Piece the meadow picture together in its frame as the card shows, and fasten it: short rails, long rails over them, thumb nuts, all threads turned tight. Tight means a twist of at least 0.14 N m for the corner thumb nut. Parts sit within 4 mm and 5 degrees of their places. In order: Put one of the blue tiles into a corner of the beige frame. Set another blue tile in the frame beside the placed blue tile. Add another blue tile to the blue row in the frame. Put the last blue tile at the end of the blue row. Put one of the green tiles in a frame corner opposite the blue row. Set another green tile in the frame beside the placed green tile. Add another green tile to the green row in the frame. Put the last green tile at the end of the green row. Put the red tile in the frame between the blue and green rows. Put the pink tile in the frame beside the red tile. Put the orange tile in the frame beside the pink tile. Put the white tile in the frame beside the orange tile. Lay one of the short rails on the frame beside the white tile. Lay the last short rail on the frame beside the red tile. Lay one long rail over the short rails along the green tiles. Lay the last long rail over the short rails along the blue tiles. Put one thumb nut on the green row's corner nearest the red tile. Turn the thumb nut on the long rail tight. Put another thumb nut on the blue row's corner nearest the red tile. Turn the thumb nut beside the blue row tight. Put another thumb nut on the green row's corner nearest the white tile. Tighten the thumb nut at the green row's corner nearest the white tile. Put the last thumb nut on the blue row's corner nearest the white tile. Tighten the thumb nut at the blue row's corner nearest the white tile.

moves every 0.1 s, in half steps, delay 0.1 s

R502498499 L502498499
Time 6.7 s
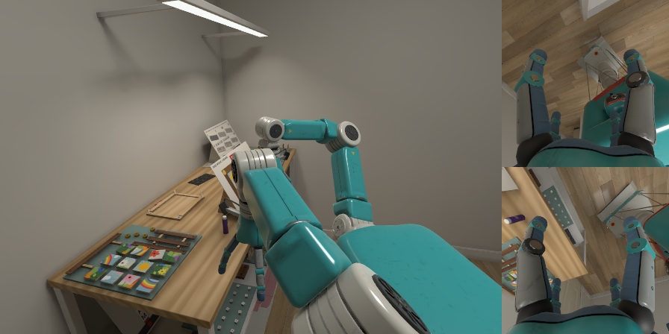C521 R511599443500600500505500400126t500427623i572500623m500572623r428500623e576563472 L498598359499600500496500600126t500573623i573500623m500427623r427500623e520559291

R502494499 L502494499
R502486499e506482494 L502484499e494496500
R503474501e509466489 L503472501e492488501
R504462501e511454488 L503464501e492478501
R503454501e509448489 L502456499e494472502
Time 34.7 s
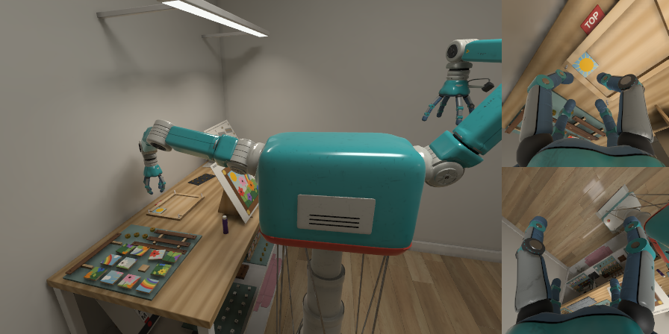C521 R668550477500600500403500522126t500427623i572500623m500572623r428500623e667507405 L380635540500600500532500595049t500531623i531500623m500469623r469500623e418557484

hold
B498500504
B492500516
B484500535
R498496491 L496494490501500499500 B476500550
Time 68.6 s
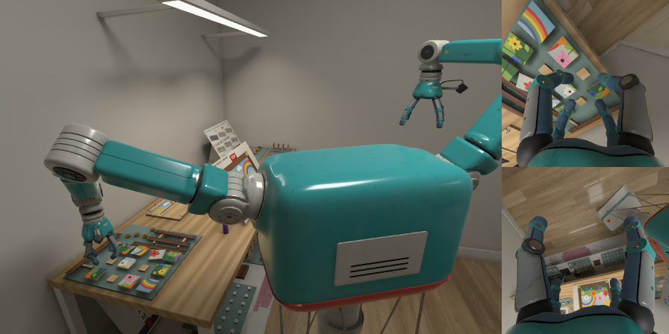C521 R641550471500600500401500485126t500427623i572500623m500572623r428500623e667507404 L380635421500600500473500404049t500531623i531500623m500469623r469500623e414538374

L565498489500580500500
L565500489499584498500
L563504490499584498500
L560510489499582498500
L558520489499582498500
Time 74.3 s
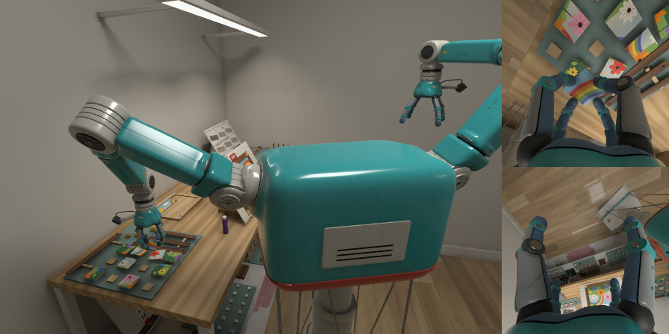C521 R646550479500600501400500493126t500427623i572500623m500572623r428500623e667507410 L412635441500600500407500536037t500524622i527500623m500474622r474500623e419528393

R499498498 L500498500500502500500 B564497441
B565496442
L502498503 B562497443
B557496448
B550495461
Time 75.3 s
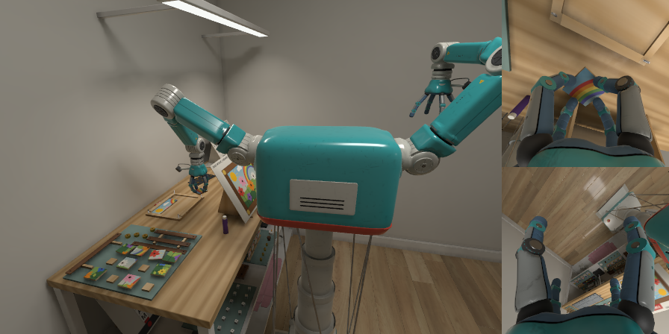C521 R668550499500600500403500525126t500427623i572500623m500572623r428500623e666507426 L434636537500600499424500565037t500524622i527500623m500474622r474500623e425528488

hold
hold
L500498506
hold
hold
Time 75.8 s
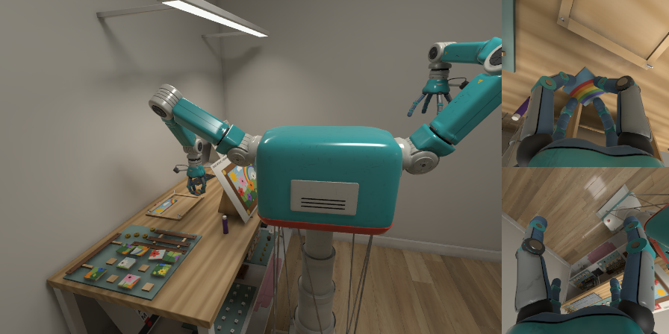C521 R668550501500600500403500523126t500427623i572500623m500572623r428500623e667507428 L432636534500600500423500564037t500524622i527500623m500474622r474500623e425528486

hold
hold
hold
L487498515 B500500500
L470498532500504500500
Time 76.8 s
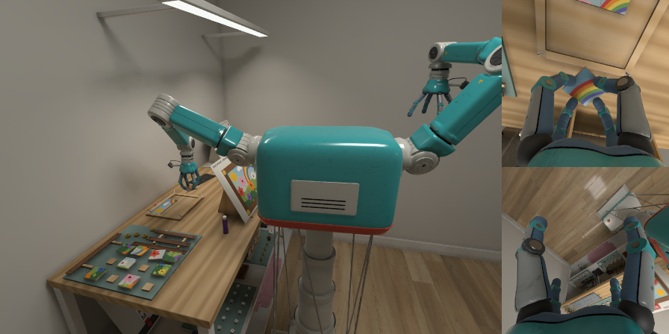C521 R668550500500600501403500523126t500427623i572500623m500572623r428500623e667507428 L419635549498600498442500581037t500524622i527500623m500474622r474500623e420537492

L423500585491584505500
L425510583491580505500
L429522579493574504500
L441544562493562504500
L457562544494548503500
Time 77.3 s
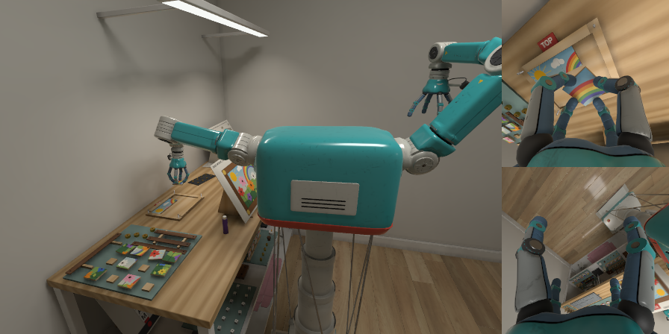C521 R668550500500600501403500523126t500427623i572500623m500572623r428500623e667507428 L399638572491600495510506599037t500524622i527500623m500474622r474500623e417559507

L475562524497528503500
L491548508
L497524500
L499506499
hold
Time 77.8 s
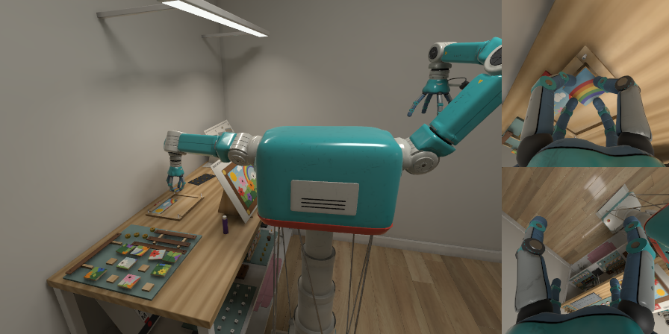C521 R668550500500600500403500523126t500427623i572500623m500572623r428500623e667507428 L393651578489599495533509594037t500524622i527500623m500474622r474500623e420573516

hold
hold
hold
hold
L500510494
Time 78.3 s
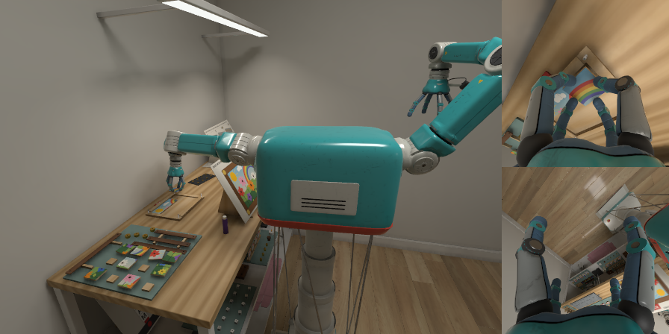C521 R668550500500600500403500523126t500427623i572500623m500572623r428500623e667507428 L393651578488599495532509594037t500524622i527500623m500474622r474500623e420573516

L500520492
L500526489
L500524489
L502520493
L500514497503500500500
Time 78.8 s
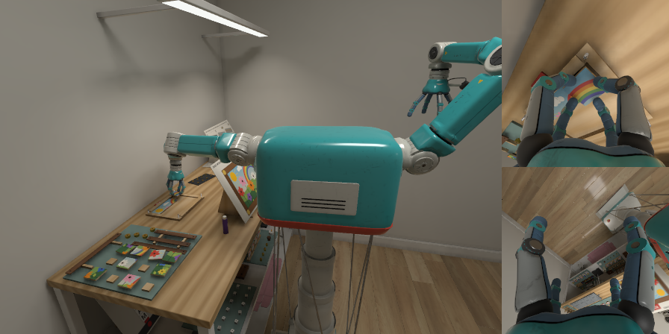C521 R668550500500600500403500523126t500427623i572500623m500572623r428500623e667507428 L393657576488599495532509594037t500524622i527500623m500474622r474500623e420575515

L499508499
L499504501
hold
L497498503
L497498500504500499500
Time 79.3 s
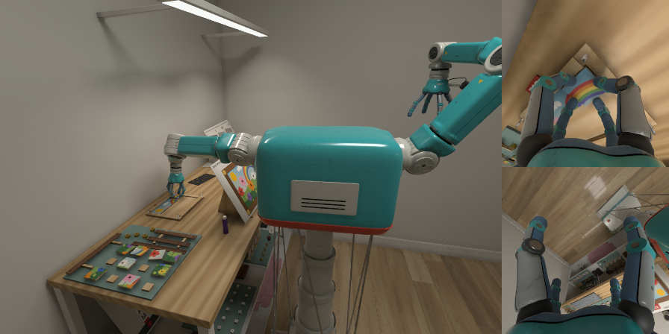C521 R668550500500600500403500523126t500427623i572500623m500572623r428500623e667507428 L393660576488599496532508594037t500524622i527500623m500474622r474500623e420576515

L499500499510500496500
L497500497513500496500
L499498499511500497500
L500498497
hold
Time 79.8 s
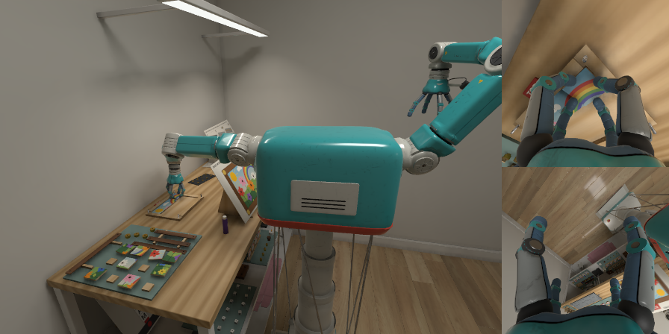C521 R668550500500600500403500523126t500427623i572500623m500572623r428500623e667507428 L392660576491599504533500595037t500524622i527500623m500474622r474500623e419574512

L500498500
hold
hold
Lt500499499i494500498m500505498r505500498
Lt500503500i500500499m500499500r499500500
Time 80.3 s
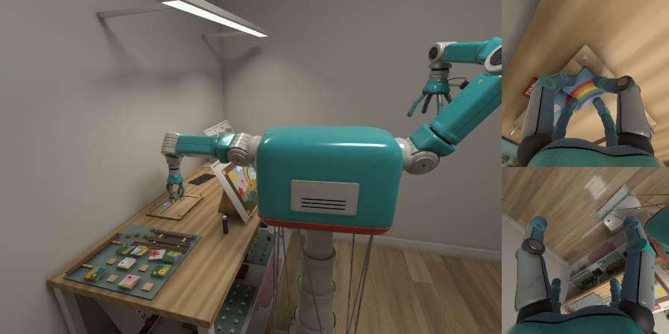C521 R668550500500600500403500523126t500427623i572500623m500572623r428500623e667507428 L393660576491599504532499595037t500524622i527500623m500474622r474500623e418574512

Lt500506501i504500501m500495501r495500501
Lt500507501i505500501
Lm500495501
Lt500502500r498500500
Li501500500m500499500
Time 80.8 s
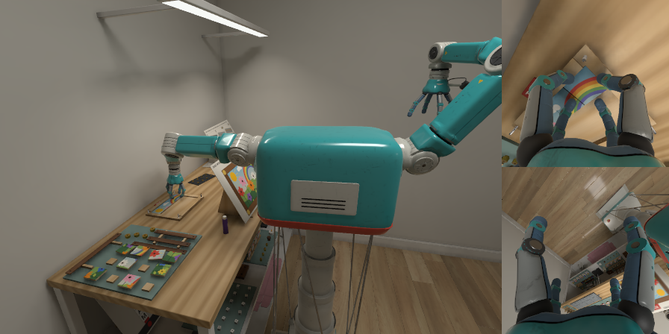C521 R668550500500600500403500523126t500427623i572500623m500572623r428500623e667507428 L393660576491599504532499595049t500531623i531500623m500469623r469500624e418574512

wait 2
L500476500
L501452499500500497500
L506426497497500494500
L516410490495500491500
L534408478496500490500
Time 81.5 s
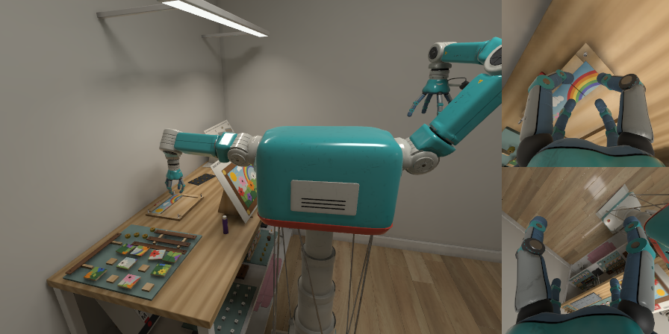C521 R668550500500600500403500523126t500427623i572500623m500572623r428500623e667507428 L393651576493600504532499595049t500531623i531500623m500469623r469500623e418569511

L556424466496500490500
L562454460496500493500
L556480466
L533494480
L510498493499500499500
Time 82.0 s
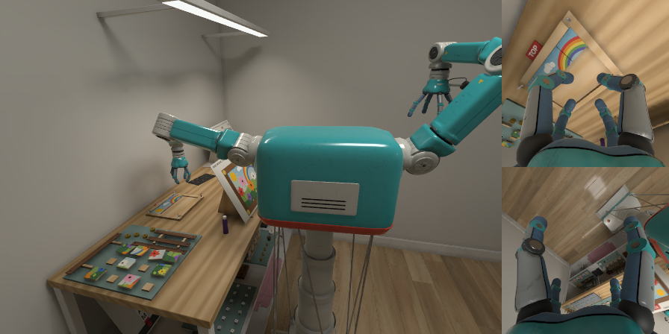C521 R668550500500600500403500523126t500427623i572500623m500572623r428500623e667507428 L406635568499600501532500595049t500531623i531500623m500469623r469500623e417552502

hold
hold
hold
B494500503
B483500508
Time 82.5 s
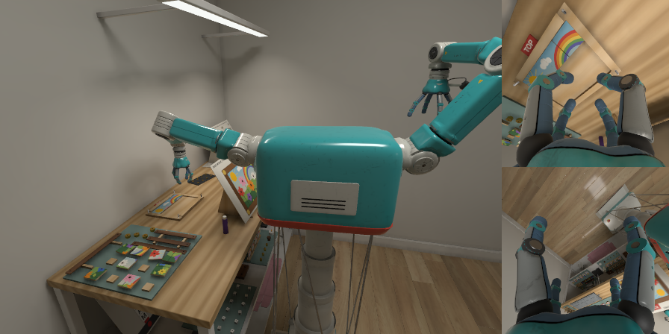C521 R668550500500600500403500523126t500427623i572500623m500572623r428500623e667507428 L408635567500600500532500595049t500531623i531500623m500469623r469500623e417551502

B472500513
L498494489501500499500 B461500518
L499496493 B451500523
R499498499 L499498496 B443500528
L499498496 B438500532
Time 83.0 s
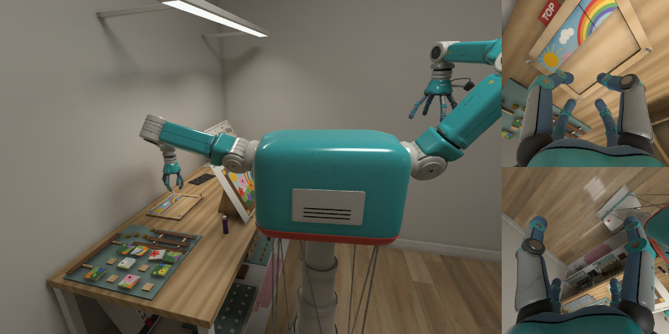C521 R663550489500600500402500518126t500427623i572500623m500572623r428500623e665507416 L400635543500600500528500596049t500531623i531500623m500469623r469500623e412551478

B435501535
B435501536
L500498500 B437501540
B442500540
B449500538
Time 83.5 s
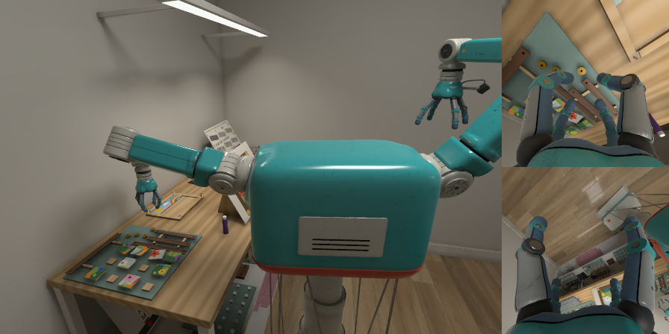C521 R653550464500600501400500510126t500427623i572500623m500572623r428500623e662507392 L387635495500600500520500598049t500531623i531500623m500469623r469500623e405551432

B457500534
B466500530
B479500524
hold
R501500506 L501500509
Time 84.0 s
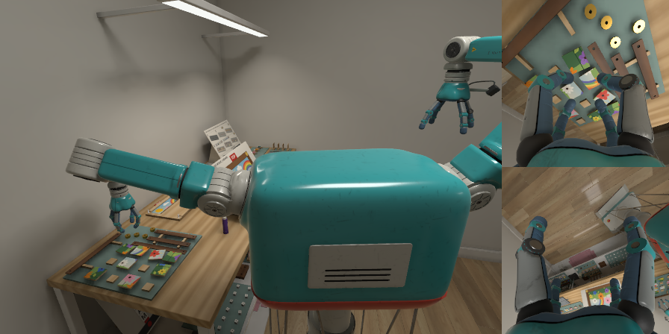C521 R647550450500600501400500502126t500427623i572500623m500572623r428500623e661507381 L378635461500600500512500599049t500531623i531500623m500469623r469500623e401551400

hold
hold
R500496493
hold
hold
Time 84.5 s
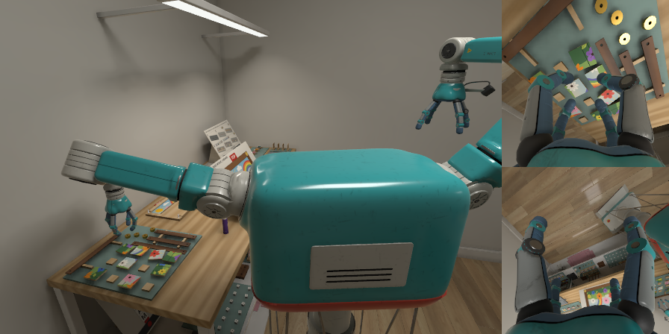C521 R646550452500600500400500500126t500427623i572500623m500572623r428500623e661507382 L377635459500600500510500599049t500531623i531500623m500469623r469500623e401552397

hold
hold
hold
L511498491 B500500500
L525498483500496500500
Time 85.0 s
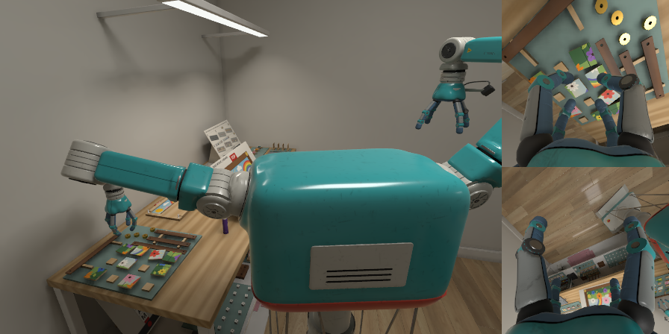C521 R645550452500600500400500500126t500427623i572500623m500572623r428500623e661507382 L377635459500600500510500599049t500531623i531500623m500469623r469500623e401552398

L540498474500482500500
L550496466500464500500
L562496459500448500500
L568496455500436500500
L572498453500426500500
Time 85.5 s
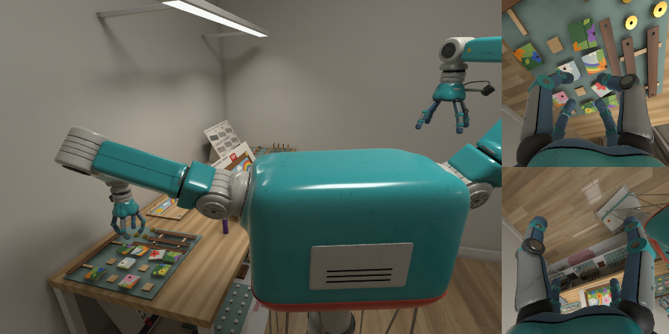C521 R645550452500600500400500500126t500427623i572500623m500572623r428500623e661507382 L388635452500600500486500599049t500531623i531500623m500469623r469500623e404542393

L574500452500420500500
L571504451500420500500
L569512452500420500500
L565528457500424500500
L556542465500430500500
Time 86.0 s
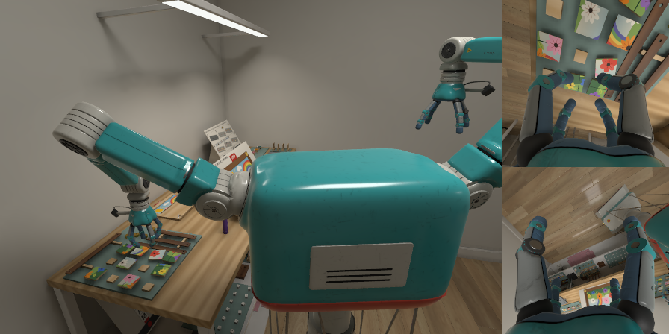C521 R646550452500600500400500500126t500427623i572500623m500572623r428500623e661507382 L408637439500600500424500565049t500531623i531500623m500469623r469500623e410530389

L535550477500440500500
L520552486500450500500
L509544495500470500500
L503530498
L499516498
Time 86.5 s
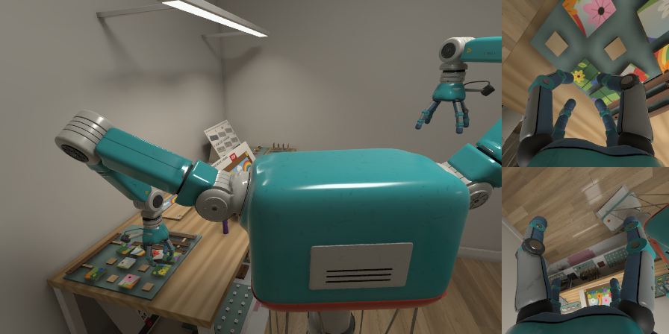C521 R645550452500600500400500500126t500427623i572500623m500572623r428500623e661507382 L417650433500600500402500522049t500531623i531500623m500469623r469500623e407536393

hold
hold
L500496500
hold
hold
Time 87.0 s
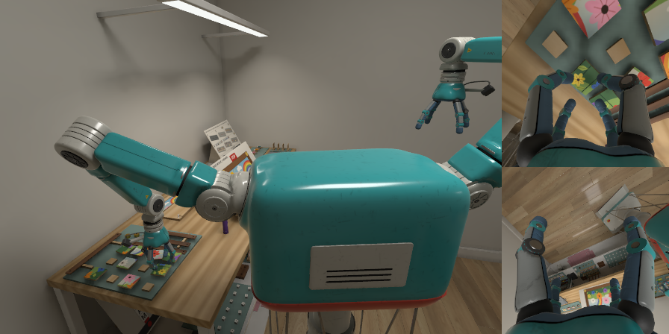C521 R645550452500600500400500500126t500427623i572500623m500572623r428500623e661507382 L417652433500600500402500521049t500531623i531500623m500469623r469500623e406539393

hold
L499514498
L496530498500498500500
L496532498
L497524499
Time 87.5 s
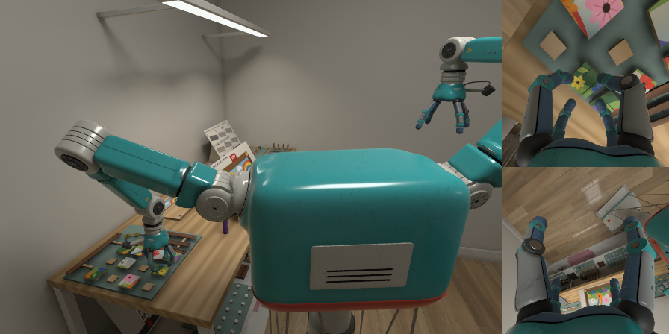C521 R646550452500600500400500500126t500427623i572500623m500572623r428500623e661507382 L416655433500600500402500521049t500531623i531500623m500469623r469500623e404542393

L501514497
hold
hold
hold
Lt500496500i494500500m500505500r505500500
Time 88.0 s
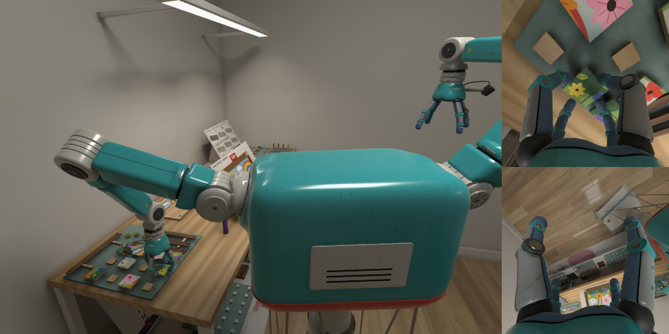C521 R645550452500600500400500500126t500427623i572500623m500572623r428500623e661507382 L416659433500600500402500521049t500531623i531500623m500469623r469500623e403545394

hold
Lt500496500m500505500r505500500
Lt500499500i497500499m500502499r503500499
Lt500497498i492500497m500507497r507500497
Lt500496499i491500497m500508497r509500497
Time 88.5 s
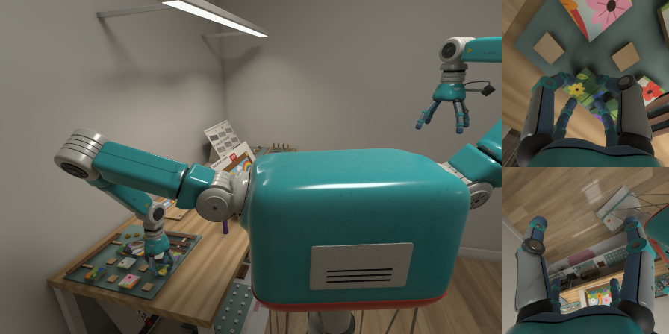C521 R646550452500600500400500500126t500427623i572500623m500572623r428500623e661507382 L416659433500600500402500521042t500528623i528500624m500472623r472500624e403545394

Lt500494498i489500497m500510497r510500497
Lt500495499r510500497
hold
Li489500496
hold
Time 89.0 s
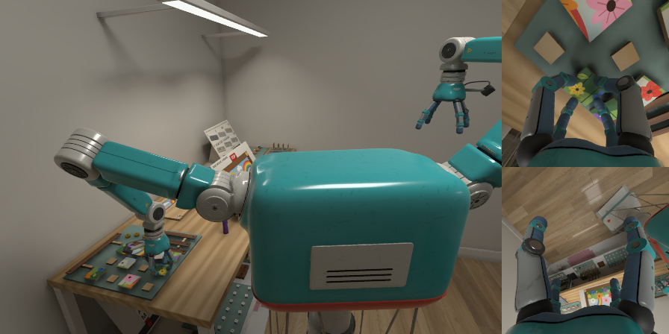C521 R646550452500600500400500500126t500427623i572500623m500572623r428500623e661507382 L416659433500600500402500521037t500525622i526500623m500474623r474500623e403545394

L498492501
L498476501
L500454500
L500434500
L494420506
L485416514e535440477
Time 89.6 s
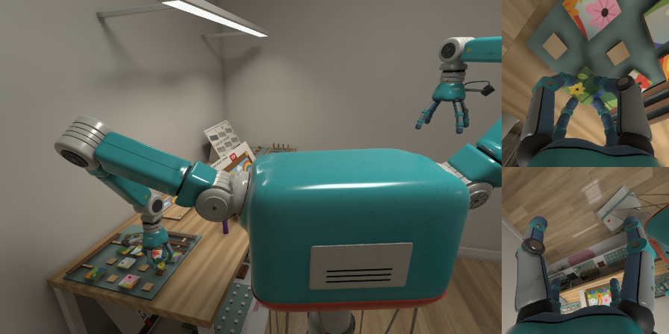C521 R645550452500600500400500500126t500427623i572500623m500572623r428500623e661507382 L416650433500600500402500521037t500525622i526500623m500474623r474500623e407536393

L476430519
L469454526
L472478524
hold
hold
